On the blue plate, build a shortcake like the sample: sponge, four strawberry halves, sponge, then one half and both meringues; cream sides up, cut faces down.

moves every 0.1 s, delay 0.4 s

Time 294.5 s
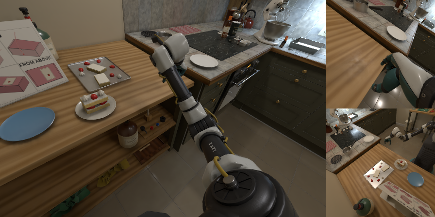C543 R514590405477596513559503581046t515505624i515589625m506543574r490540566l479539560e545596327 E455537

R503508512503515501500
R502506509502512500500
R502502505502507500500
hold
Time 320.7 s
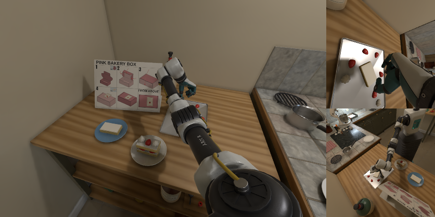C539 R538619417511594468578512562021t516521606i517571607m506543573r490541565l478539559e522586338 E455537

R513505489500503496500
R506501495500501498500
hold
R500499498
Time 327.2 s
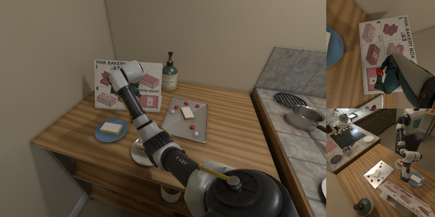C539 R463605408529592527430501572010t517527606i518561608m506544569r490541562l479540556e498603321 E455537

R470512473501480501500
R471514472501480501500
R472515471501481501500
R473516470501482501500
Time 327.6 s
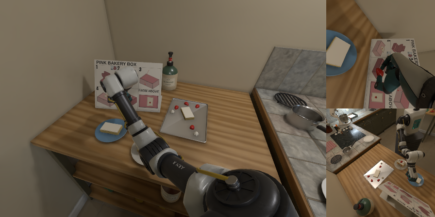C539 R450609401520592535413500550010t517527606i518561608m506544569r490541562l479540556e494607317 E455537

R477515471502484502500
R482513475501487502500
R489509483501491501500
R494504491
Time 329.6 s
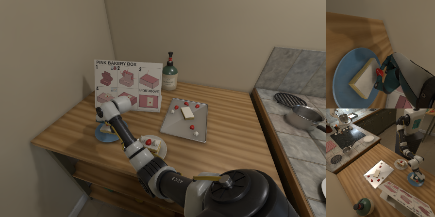C539 R428637385496590542400496499010t517527606i518561608m506544569r490541562l479540556e495617305 E455537

hold
Ri500499500
Rt500499500i500503500m500500502r500500501l500500502
Rt500497500i499507500m500499503r500500502l500499502
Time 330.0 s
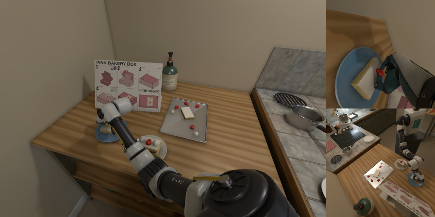C539 R428639385496590543400496499010t517527606i518561608m506544569r490541562l479540556e495618304 E455537

Ri499507500m500499504r500500504l500499503
Ri499505500m500500503r500500502l500500502
Rr500500502
hold
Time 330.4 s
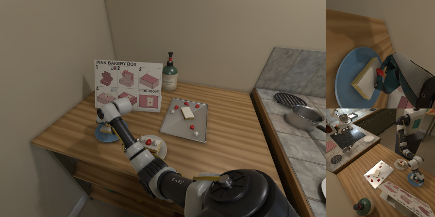C539 R428639385496590543400496499010t517527606i518562608m506543570r490540562l479540556e495618304 E455537

hold
R500492499
R500485499
R501478499
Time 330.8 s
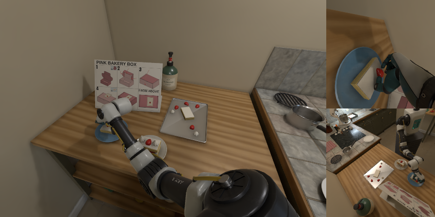C539 R428639385496590543400496499017t517525606i517569608m506543574r490540566l478539559e495618304 E455537

R503475499500499498500
R510469501500497495500
R520465504499494493500
R535470507499493491500
R546478510498493491500
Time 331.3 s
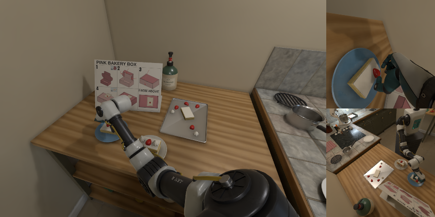C539 R428634385496590543400496499017t517525606i517569608m506543574r490540566l478539559e494617305 E455537

R553488511498495493500
R555493512499498495500
R555500512499501498500
R555503513500504501500
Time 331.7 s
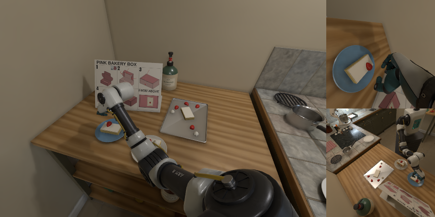C539 R436622387501591542400505492017t517525606i517569608m506543574r490540566l478539559e496612312 E455537

R555507514500506503500
R555509514500508505500
R552511513501509507500
R548511511501510508500
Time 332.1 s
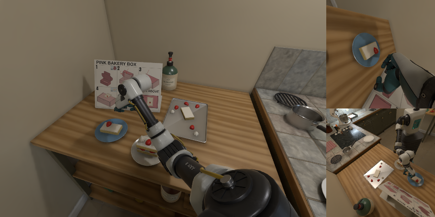C539 R457620392506591541401512488017t517525606i517569608m506543574r490540566l478539559e514611320 E455537

R540510508501509507500
R530507507501507506500
R517504504501504504500
R506501501500502502500
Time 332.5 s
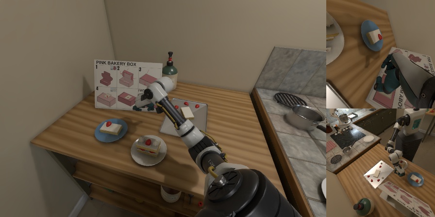C539 R479624398504591541400505499017t517525606i517569608m506543574r490540566l478539559e544609322 E455537

R500499499
hold
hold
B498501495
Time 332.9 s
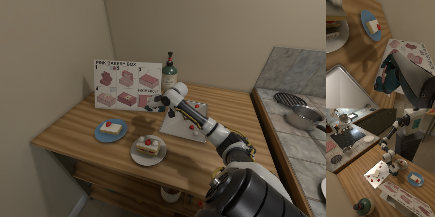C539 R491628402501591542400497509017t517525606i517569608m506543574r490540566l478539559e564600321 E455537

B493503482
B487505465
B481508451
B477509442
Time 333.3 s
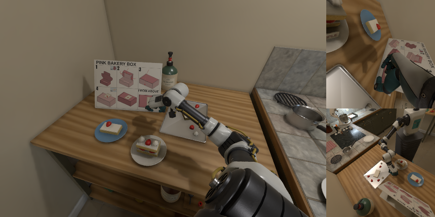C539 R492628402501591541400496509017t517525606i517569608m506543574r490540566l478539559e564600321 E455537

B477509441
B479509446
B485507459
B492504476
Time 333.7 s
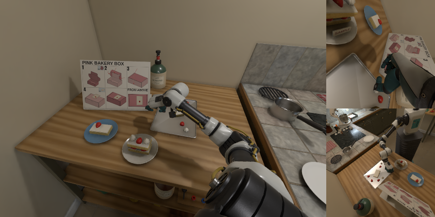C540 R492628401501591541400497509017t517525606i517569608m506543574r490540566l478539559e566599319 E455537

hold
hold
hold
hold
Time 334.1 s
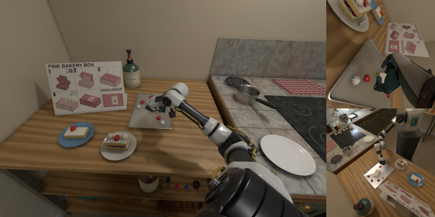C539 R491627402500591542400496509017t517525606i517569608m506543574r490540566l478539559e563600322 E455537

hold
hold
hold
hold
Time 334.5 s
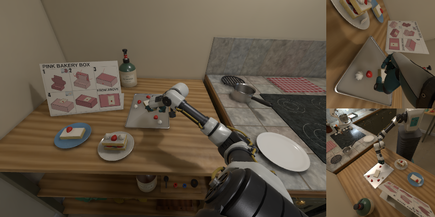C539 R492628401501591541400497509017t517525606i517569608m506543574r490540566l478539559e565600320 E455537

hold
hold
R498510504500498500500t500497501i500503500
R497522509500497500500
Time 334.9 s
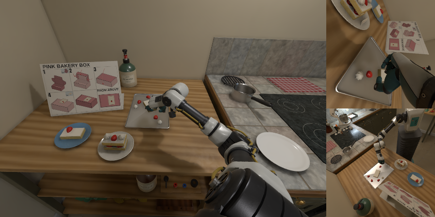C539 R492628402501591541400497509017t517525606i517569608m506543574r490540566l478539559e564600321 E455537

R495529512500497500500t500498500
R496527511
R497523507501499500500
R499518502
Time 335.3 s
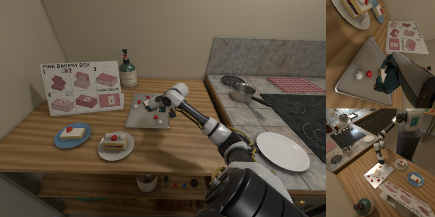C539 R492629402500591541400497508018t517524606i517570608m506543574r490540566l478539559e563601321 E455537

R500514499
R501510499
R500505499
hold
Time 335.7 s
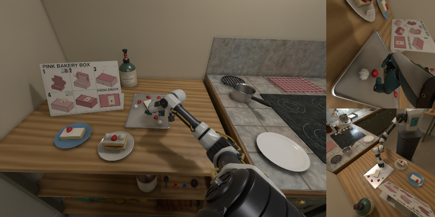C539 R490641407499591541400497505021t517522606i517572608m506543574r490540566l478539559e555607320 E455537

hold
R500500499t501511501i501488500
R500499499
Rt501510500i501489500
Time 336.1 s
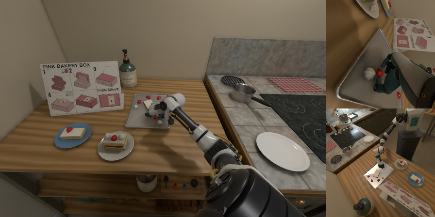C539 R490645407499591542400496505021t517522606i517572608m506543574r490540566l478539559e553609319 E455537

Rt501506500
Rt500496499i500497499r500500499
Rt501497498i501496498m500500498r500500498l501500498
Rt501499498i501495498m500500497r500500497
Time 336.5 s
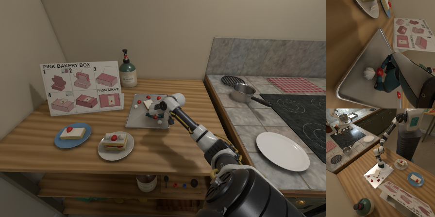C539 R490645407499591542400496505010t516529607i518564608m506543574r490540566l478539559e553609319 E455537

Rr500500497l501500498
Rm500500498l500501498
Rt500501500r500501498
Rm500501498
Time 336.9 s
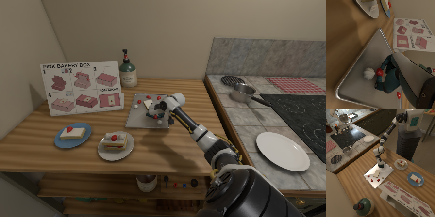C539 R490645407499591542400496505011t517527606i518562608m506543573r490540565l478539559e553609319 E455537

R500497498
R500491498
R499484498
R497477498
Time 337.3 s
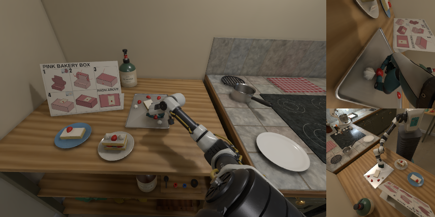C539 R490645407499591542400496505010t517527606i518561608m507543570r490541562l479540556e553609319 E455537

R490474497
R480473495500500499500
R466476491500500498500
R455481488500500498500
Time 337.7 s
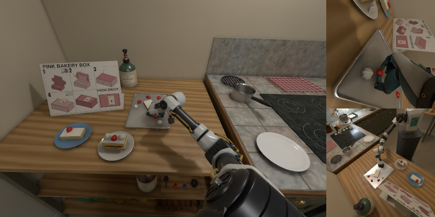C539 R490642407499591542400497505010t517527607i518561608m507544569r490541562l479540556e554608319 E455537

R448486485500500498500
R447489483500501498500
R448491482
R449491480500501499500
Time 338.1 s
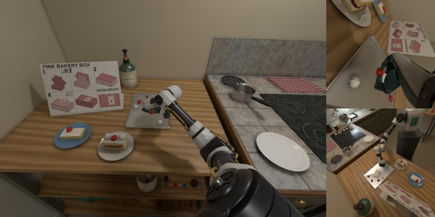C539 R483633406500591542400498505010t517527607i518561608m507544569r490541562l479540556e547609321 E455537

R449491478500502499500
R449492475500503499500
R451491473500503500500
R452490470500503501500
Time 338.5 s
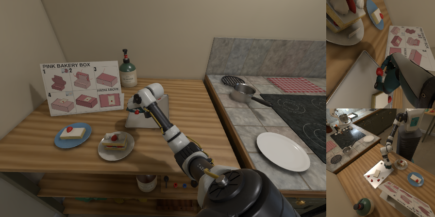C539 R463629400502591541400500506010t517527607i518561608m507544569r490541562l479540556e524615319 E455537

R457490469501504501500
R462490467501505502500
R468490468501506502500
R476490472501505502500
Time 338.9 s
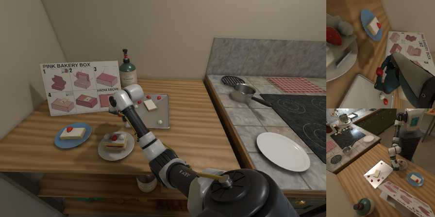C539 R442626390504591541400501509010t517527607i518561608m507544569r490541562l479540556e501616311 E455537

R485493480501503502500
R494496489
hold
R500498499
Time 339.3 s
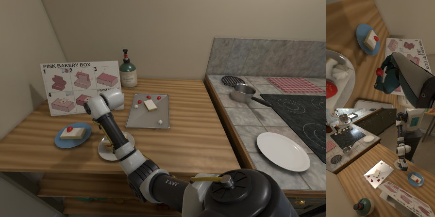C539 R427623378505591541401498516010t517527607i518561608m507544569r490541562l479540556e486615299 E455537

hold
hold
hold
B502499504
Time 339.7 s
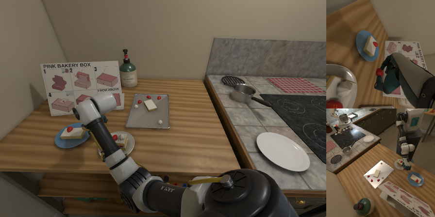C539 R423621373504591542402496518010t517527607i518561608m507544569r490541562l479540556e482615294 E455537

B508498518
B515496536
B521494550
B525494558
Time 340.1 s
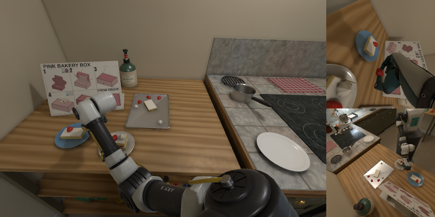C539 R423621373505591542402497518010t517527607i518561608m507544569r490541562l479540556e482615294 E455537

B525494559
B521494551
B515496536
B508498518
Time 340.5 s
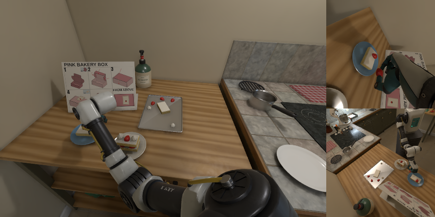C539 R422621374504591542402496518010t517527607i518561608m507544569r490541562l479540556e484615294 E455537

hold
hold
hold
hold
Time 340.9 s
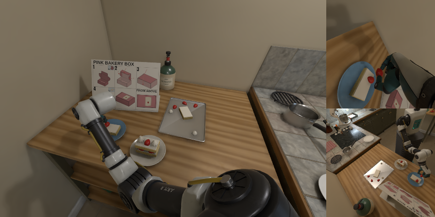C539 R423622373505591541402497518010t517527607i518561608m507544569r490541562l479540556e484615293 E455537

hold
hold
hold
hold
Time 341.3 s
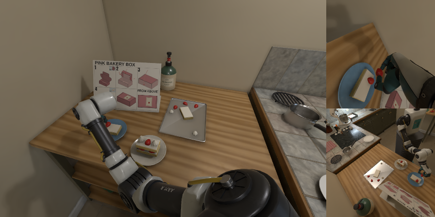C539 R423621374504591542402496518010t517527607i518561608m507544569r490541562l479540556e482615295 E455537

hold
hold
hold
hold
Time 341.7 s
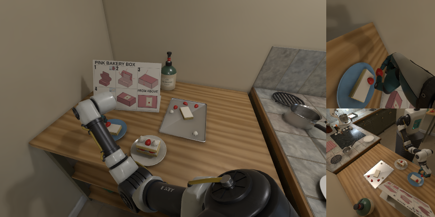C539 R423621373504591542402497518010t517527607i518561608m507544569r490541562l479540556e482615294 E455537

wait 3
R499510504
R497522509
R498529510
R498527507
R499522502
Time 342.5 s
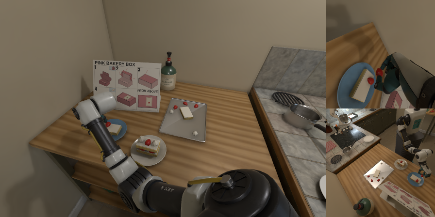C539 R423621374504591542402496518010t517527607i518561608m507544569r490541562l479540556e482615294 E455537

R500517499
R500512499
R500509499
hold
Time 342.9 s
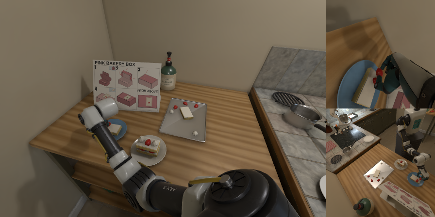C539 R422633377505591541402497518010t517527607i518561608m507544569r490541562l479540556e485617295 E455537

hold
hold
Rt500501499
Rt500500499i500500499m500499501r500500501l500499501
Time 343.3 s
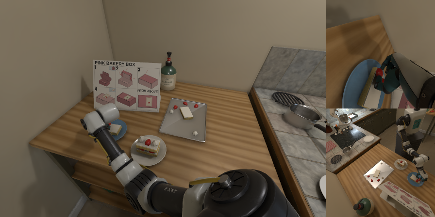C539 R422638378505591542402497518010t517527607i518561608m507544569r490541562l479540556e486618294 E455537

Rt500498500i499505500m500499503r500500502l500499502
Rt500497500i499508500m500500505l501499503
Ri499507500r500500502l500500502
Rr500500502l500500502
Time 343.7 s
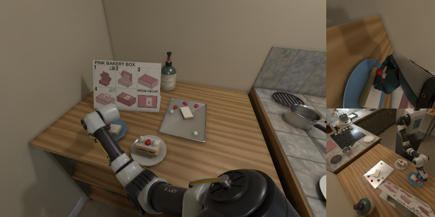C539 R422638378504591542402497518010t517527606i518561608m507544569r490541562l479540556e487618294 E455537

Rl500500501
Rr500499501
Rr500499501
hold
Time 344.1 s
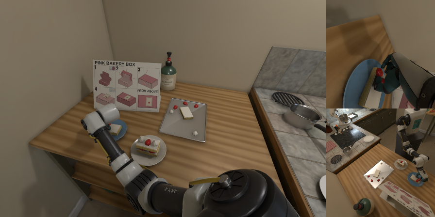C539 R422638378504591542402497518017t517524606i517569608m507544574r490541564l479539559e487618294 E455537

hold
R500492499
R500486499
R501478498500501500500
R505474498500502500500
R517472501501507499500
R531475504501512497500
R544482507501514497500
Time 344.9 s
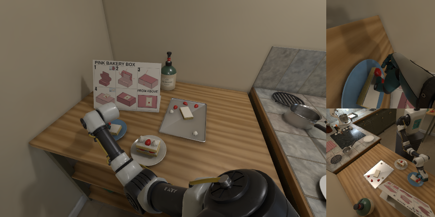C539 R422636378504591542402497518018t517524606i517570608m507544574r490540566l479539559e486618295 E455537

R552489511501515497500
R555495515500514497500
R556497517500513497500
R555498518500511498500
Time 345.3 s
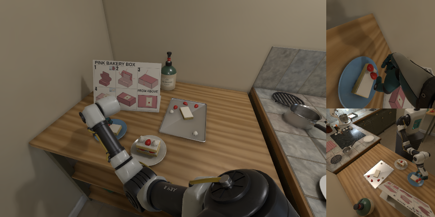C539 R428627378509590542404498527018t517524606i517570608m507544574r490540566l479539559e486617296 E455537

R555499518500510499500
R555500519500509499500
R554500520500509499500
R554499522501508499500
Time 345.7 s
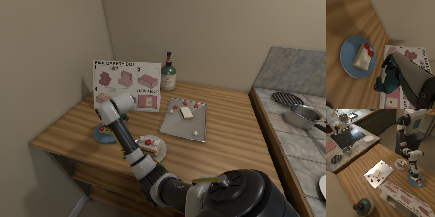C539 R450624384520590539411501545018t517524606i517570608m507544574r490540566l479539559e498621300 E455537

R553499522501507500500
R554500523501506500500
R554500523500506500500
R553500523500506500500
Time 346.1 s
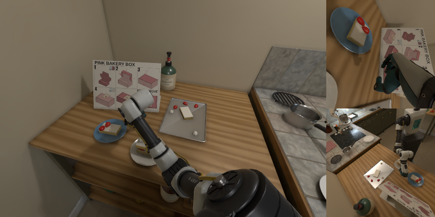C539 R472625392527589536417502556018t517524606i517570608m507544574r490540566l479539559e518622308 E455537

R553500524501505501500
R553500524501505501500
R553500524501504501500
R553500525501504501500
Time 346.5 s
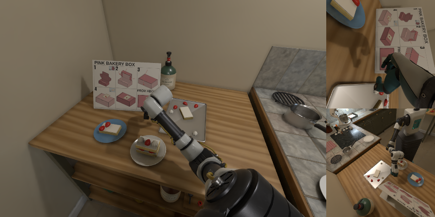C539 R494625402530589534423502563018t517524606i517570608m507544574r490540566l479539559e543616315 E455537

R553500526501504501500
R552500526501503501500
R551500526501503501500
R550500525501502501500
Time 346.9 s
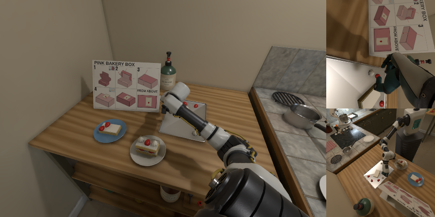C539 R515626412531589533427500569018t517524606i517570608m507544574r490540566l479539559e566600319 E455537

R547500523502502501500
R539500519502502501500
R529500514
R517499507
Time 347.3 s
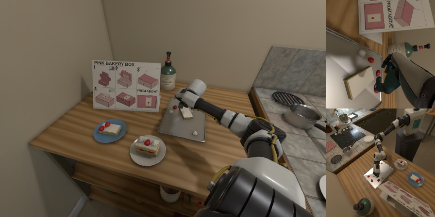C539 R536627423532589532431499572018t517524606i517570608m507544574r490540566l479539559e578583321 E455537

R507498502
R502498499500500500500
hold
hold
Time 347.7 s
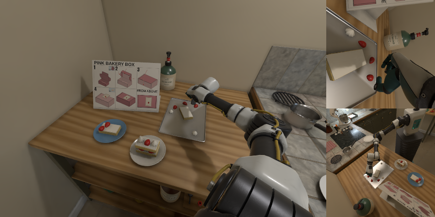C539 R552628431531589533433496574018t517524606i517570608m507544574r490540566l479539559e579579322 E455537

hold
hold
hold
R499497497
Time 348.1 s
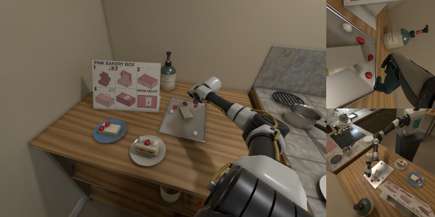C539 R554628432531589532433496574018t517524606i517570608m507544574r490540566l479539559e578580322 E455537

hold
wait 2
R505505502500496500500t499498500i500502500
R509513507500492499500
R509519509500489500500
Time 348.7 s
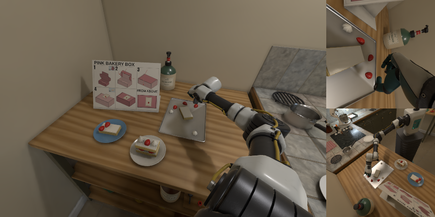C539 R554628432531590532433496574018t517524606i517570608m507544574r490540566l479539559e579579322 E455537

R506519507500488500500t500499500
R503520504501490500500
R500520501501492500500
R499517499
